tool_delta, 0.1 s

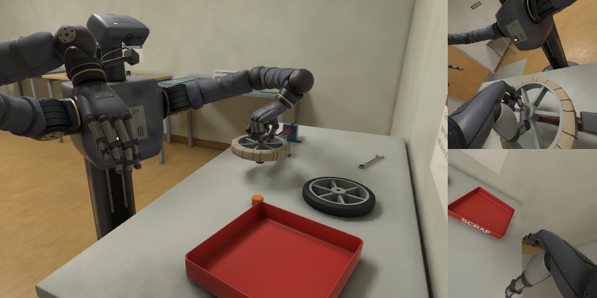R -196 213 547, 0 100 0, 66 0 -75, 96, tips 15 -12 123, 21 106 124, 4 106 125, -13 107 122, -28 104 102. L 116 320 942, -5 100 -1, 98 6 17, 2, tips 18 -33 107, 18 -57 108, 6 -44 65, -9 -40 58, -21 -41 52. Base. Camera 434, 0 35 94, 100 0 0

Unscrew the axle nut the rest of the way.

R500500500t500500500i500500500r500500500l500500500 L501501500500498467498t501494497i501507497m500500499r500500499l500499499 B500500500
